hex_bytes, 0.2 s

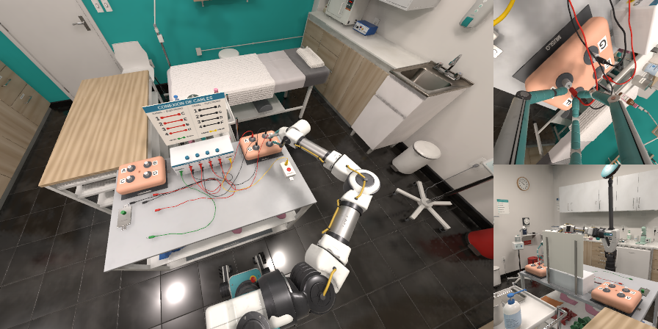R 163 828 748, -36 78 50, -49 -62 61, 17, tips 0 -26 200, 8 6 200, -7 4 200. Base. Camera 974, 0 84 55, 100 0 0

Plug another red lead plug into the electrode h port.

8017F0829800800800FDD800800800800800800800800800800800800
